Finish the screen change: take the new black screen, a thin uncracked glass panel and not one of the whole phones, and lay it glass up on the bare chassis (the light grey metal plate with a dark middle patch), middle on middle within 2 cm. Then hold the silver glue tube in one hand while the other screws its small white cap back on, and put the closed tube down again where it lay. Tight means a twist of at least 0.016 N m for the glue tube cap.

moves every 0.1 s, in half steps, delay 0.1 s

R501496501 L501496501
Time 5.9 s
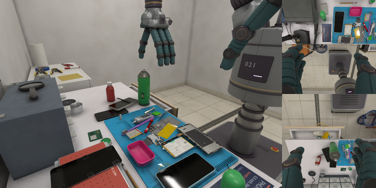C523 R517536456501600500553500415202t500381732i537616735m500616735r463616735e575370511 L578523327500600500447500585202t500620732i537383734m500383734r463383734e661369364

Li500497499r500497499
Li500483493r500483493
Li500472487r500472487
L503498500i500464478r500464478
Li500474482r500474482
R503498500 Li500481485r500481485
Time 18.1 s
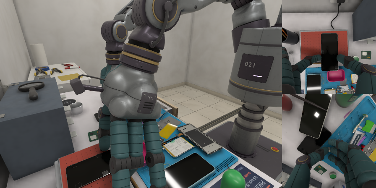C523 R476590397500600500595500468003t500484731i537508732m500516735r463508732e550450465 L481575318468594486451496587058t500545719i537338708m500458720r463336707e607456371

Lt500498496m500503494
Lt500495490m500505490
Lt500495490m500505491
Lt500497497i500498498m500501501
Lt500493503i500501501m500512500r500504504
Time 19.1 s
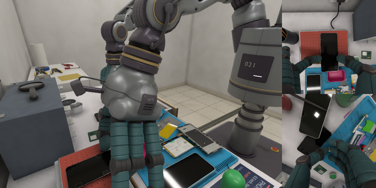C523 R476590397500600500595500468003t500484731i537508732m500516735r463508732e550450465 L481576318468594486451496587054t500543717i537349718m500461716r463348717e607456370

Lr500511507
Li500504503r500511507
R501490501 L506498506i500506503r500511506
R501482501 L506492506i500505503r500511506
R503472500 L506484506
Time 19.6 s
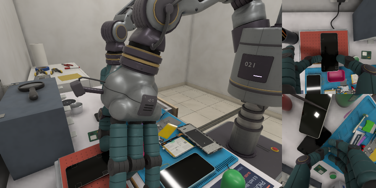C523 R476590397500600500595500468003t500484731i537508732m500516735r463508732e550449465 L481576317468594486451496587054t500543716i537361726m500461715r463362725e607455371

R504464501 L504476507i500505503r500511505
R504456501 L503464506i500504502m500528487
R503450503 L504454504r500508504
R504450501 L506454503i500502501r500504502
R504460501 L504460501i500503501
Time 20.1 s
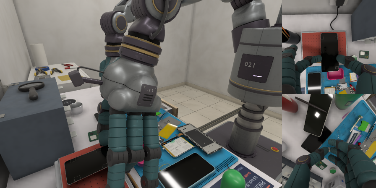C523 R476581398499600500595500468003t500484731i537508732m500516735r463508732e550440467 L481569318468594486451496587054t500543716i537366728m500461715r463374731e607447370

R503476500 L504476501
R503490500 Li500503501
Li500505502
L506496500
Rt500505498m500489496 Li500505502
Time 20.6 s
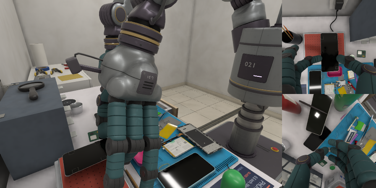C523 R476577397500600500595500468003t500484731i537508732m500516735r463508732e550439467 L481566318468594486451496587054t500543716i537372731m500461715r463376732e607446370

R503492503 L506494503500498500500
R501480501500498500500 L511496508500492500500
R501462501500494497500 L519498515500484500500
R503430500500490497500 L528498522500476500500
R503406503499486496500 L533498529499470499500
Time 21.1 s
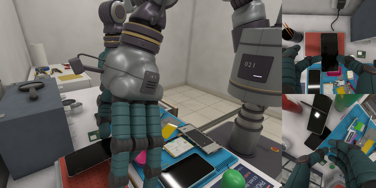C523 R476572397501600500596499471003t500484731i537508732m500516735r463508732e550435468 L483566319469594484445496583054t500543716i537375732m500461715r463376732e607439372

R500392508499484496500 L538498529499466499500
R493396524500484494500 L537500531499464499500e488476538
R486406545501482493500 L538502529499464499500
R481420565500482492500 L538504529499466499500
R475436582500482492500 L538502529500466497500
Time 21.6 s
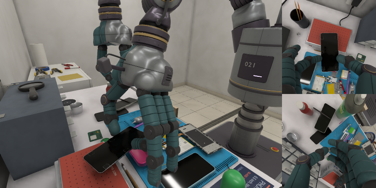C523 R474548403504600500599496485003t500484732i537508732m500516735r463508732e550423476 L492567326475594475422496562054t500543716i537376732m500461715r463376732e605427382

R473448594499484493500 L541502532500464497500
R473456596500484494500 L543502534500464497500
R471458598500486494500 L544504535499466496500
R473458594500486494500 L547504535500466497500t500479489m500527488
R475462585501488496500 L548504536500464497500
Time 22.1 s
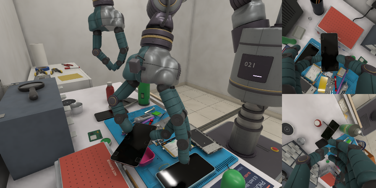C523 R467536426509600499600491500003t500484732i537508732m500516735r463508732e548419491 L502569334484594469406496535054t500543716i537376732m500461715r463376732e602421395

R482470564501490496500 L550504535499464499500e481504568
R490480541503494497500 L548502536497466497500e478512577
R497490520 L550504535499466496500e479518575
L550506535499466496500e479524572
L550508535500464497500e479530578
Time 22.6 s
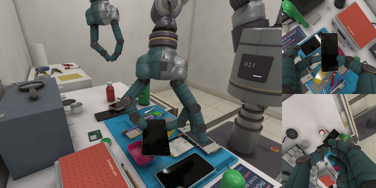C523 R463531439512599500599488506003t500484732i537508732m500516735r463508732e547419495 L515570343494594466400495503054t500543716i537376732m500461715r463376732e599418413

L548508536500464497500e480542592
L550514538500464497500e478558599
L550522538499466496500e482570603
L553532538499466496500e482588601
L551536534499468496500e487596591
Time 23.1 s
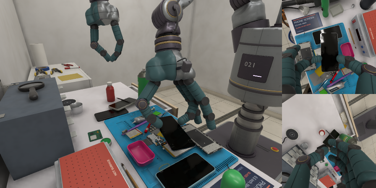C523 R463531439512599501599488506003t500484732i537508732m500516735r463508732e547419494 L527575352506594467404496471054t500543716i537376732m500461715r463376732e595428438

L540530525499476499500e492586574
L527520518499484499500e496568550
L514508508e497542520
L506502503e496528501
Le496518493
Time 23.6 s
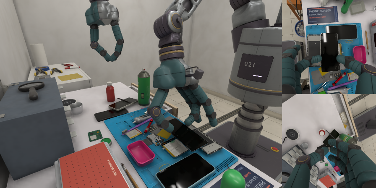C523 R463531438512599501599488506003t500484732i537508732m500516735r463508732e547419494 L534581357512594467410496456054t500543716i537376732m500461715r463376732e594440450

hold
hold
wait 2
R506496497
hold
hold
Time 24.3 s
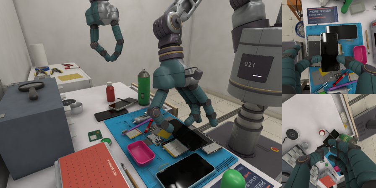C523 R463531438512599501599488506003t500484732i537508732m500516735r463508732e547419494 L534581357512594468410497456054t500543716i537376732m500461715r463376732e594440450

hold
L518500507e500514511
L535504515e503518531
L555508524e507506541
L565510528e510494541
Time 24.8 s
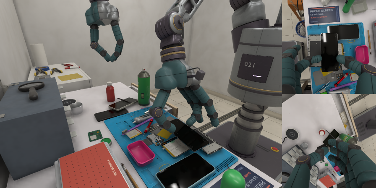C523 R463531438512599501599488506003t500484732i537508732m500516735r463508732e547419494 L538582359512594468410497456054t500543716i537376732m500461715r463376732e596440456

L571516528t500478488m500526489
L564522526
L540526517
L517532508
L504526501
